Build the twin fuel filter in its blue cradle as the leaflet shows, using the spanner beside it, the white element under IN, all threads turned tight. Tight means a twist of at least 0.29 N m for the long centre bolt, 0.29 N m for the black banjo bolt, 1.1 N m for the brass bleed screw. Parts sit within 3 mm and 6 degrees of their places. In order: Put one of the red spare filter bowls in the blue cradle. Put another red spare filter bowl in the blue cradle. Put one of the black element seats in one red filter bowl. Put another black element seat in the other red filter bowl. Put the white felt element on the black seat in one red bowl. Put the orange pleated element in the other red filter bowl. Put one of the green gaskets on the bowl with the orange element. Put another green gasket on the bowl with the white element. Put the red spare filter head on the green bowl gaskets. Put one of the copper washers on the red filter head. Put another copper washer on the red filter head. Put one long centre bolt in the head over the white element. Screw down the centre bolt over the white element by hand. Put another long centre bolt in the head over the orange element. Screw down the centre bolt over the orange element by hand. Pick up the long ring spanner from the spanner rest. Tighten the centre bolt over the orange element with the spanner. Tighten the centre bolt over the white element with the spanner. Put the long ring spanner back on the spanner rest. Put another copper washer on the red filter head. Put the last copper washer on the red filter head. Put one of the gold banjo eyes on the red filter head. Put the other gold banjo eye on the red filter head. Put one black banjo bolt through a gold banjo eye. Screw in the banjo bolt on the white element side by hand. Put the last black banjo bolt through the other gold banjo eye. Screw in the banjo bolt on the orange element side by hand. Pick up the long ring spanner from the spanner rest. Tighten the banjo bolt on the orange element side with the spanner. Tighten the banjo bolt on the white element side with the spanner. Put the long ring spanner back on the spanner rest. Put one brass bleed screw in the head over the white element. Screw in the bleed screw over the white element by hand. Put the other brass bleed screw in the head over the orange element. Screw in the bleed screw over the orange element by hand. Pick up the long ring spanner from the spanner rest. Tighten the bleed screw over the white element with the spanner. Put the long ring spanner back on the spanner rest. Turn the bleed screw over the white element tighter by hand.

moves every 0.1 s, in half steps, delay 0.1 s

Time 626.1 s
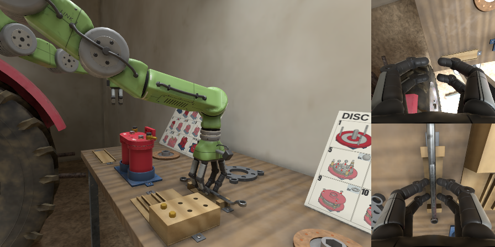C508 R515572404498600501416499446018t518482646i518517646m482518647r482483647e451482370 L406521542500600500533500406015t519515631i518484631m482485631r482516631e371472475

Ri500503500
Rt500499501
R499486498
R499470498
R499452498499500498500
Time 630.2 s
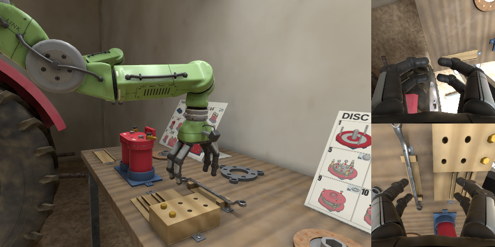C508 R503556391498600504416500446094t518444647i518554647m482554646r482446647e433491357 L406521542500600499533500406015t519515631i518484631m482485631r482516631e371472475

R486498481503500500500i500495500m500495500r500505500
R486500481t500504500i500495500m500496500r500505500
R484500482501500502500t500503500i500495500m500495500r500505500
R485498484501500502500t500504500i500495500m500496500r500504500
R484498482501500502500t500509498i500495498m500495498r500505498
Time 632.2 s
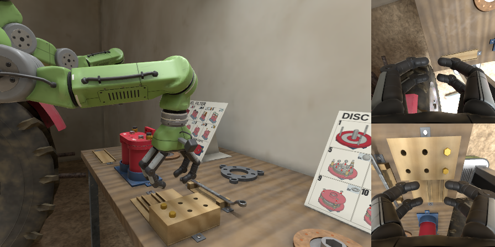C508 R488556374494599509416500446042t518470631i518528631m482528630r482472631e417496348 L406521542500600500533500406015t519515631i518484631m482485631r482516631e371472475

R486502485t500507500i500495500m500495500r500505500
R486504485501500502500t500505500i500496500m500496500r500504500
R488506484501500502500t500504500i500495500m500495500r500505500
R488508484501500502500t500503500i500496500m500496500r500504500
R488512487t500503500i500495500m500495500r500505500
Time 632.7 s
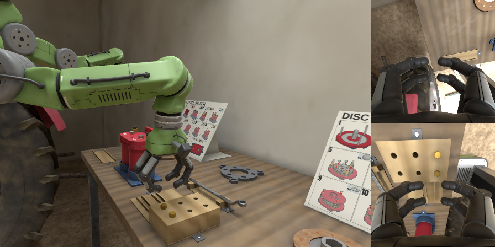C508 R485558370493599511416500446029t518476631i518521631m482521630r482479631e413496346 L406521542500600500533500406015t519515631i518484631m482485631r482516631e371472475

R490514490501500502500t500504500m500496500
R494512492t500504500
Rt500504500
Rt500501499i500497499m500497499r500503499
Rt500503498i500492497m500492497r500508497
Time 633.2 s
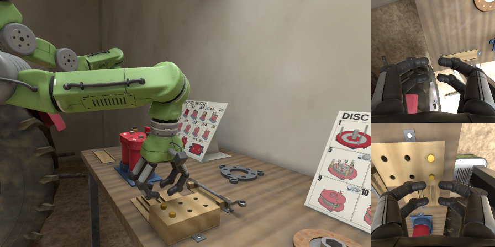C508 R483560369492599511416500446019t518482631i518517631m482517630r482483631e412497346 L406521542500600500533500406015t519515631i518484631m482485631r482516631e371472475

Rt500501499i500498499m500499499r500502499
Rt500501501i500502501m500502501r500498501
hold
R497500500r500497501
hold
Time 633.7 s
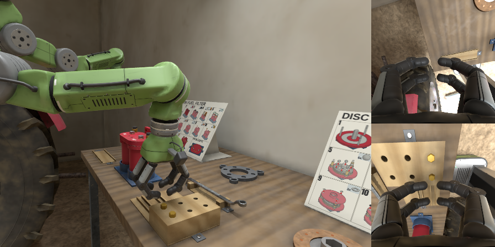C508 R483560369492599511416500446017t518483631i518516630m482516630r482484631e412497346 L406521542500600500533500406015t519515631i518484631m482485631r482516631e371472475

hold
R500502497
R503512498502498499500
R503524498
R502526496
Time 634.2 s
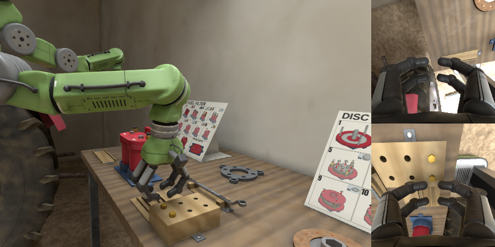C508 R484563369493599512417500445017t518483631i518516631m482516630r482484631e413497346 L406521542500600500533500406015t519515631i518484631m482485631r482516631e371472475

R500518497500500500500
R499508498
R499502498
hold
Rt500504500i500497500m500497500r500503500
Rt500506500i500495500m500495500r500505500
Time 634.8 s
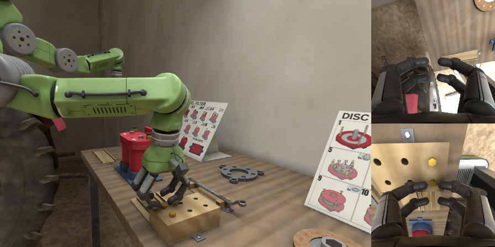C508 R484566369493599512417500445017t518483631i518516631m482516630r482484631e413498346 L406521542500600500533500406015t519515631i518484631m482485631r482516631e371472475

Rt500506500
Rt500504500i500495500m500495500r500505500
Rt500499500i500499500m500495500r500505500
Rm500495500r500505500
Ri500500499m500495500r500505500
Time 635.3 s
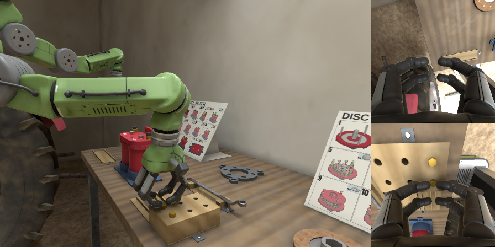C508 R484566369493599512417500445008t518488631i518513631m482509631r482491631e413498346 L406521542500600500533500406015t519515631i518484631m482485631r482516631e371472475

Rt500501499i500498499m500499499r500501499
Rt500503498i500495498m500497498r500503498
Rt500505498i500493497m500496497r500504497
hold
Ri500493497m500496497r500505497
Ri500492496m500495497r500505497
Rt500505497i500491495m500494497r500506497
hold
R499500498
R499496498
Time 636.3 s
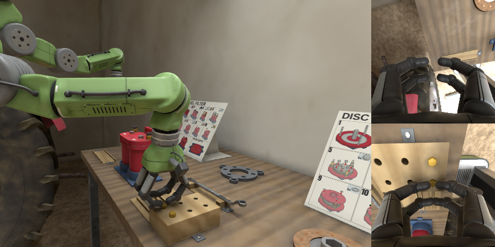C508 R484565369493599512417500445007t518488631i518512631m482506629r482494630e413498346 L406521542500600500533500406015t519515631i518484631m482485631r482516631e371472475

R499488498
R499480498
R497472502500496500500
R485454526500474497500e495482504
R469438553498450494500
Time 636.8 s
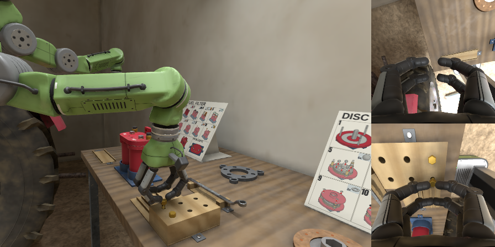C508 R483559371493599511421501439007t518488631i518512631m482506629r482494630e412496346 L406521542500600500533500406015t519515631i518484631m482485631r482516631e371472475

R458440571497432492500
R453450580498424494500
R454458582498422494500
R454460582496422495500
R454462582498422497500
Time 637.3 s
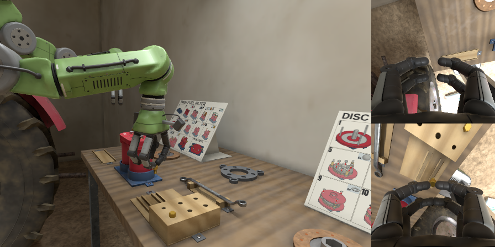C508 R472547389495600504469502405007t518488631i518512631m482506629r482494630e409491349 L405521542500600500533500406015t519515631i518484631m482485631r482516631e371472475

R454462582497422500500
R453462580498422501500
R453462580498422501500
R453462580497422502500
R455460581497422502500
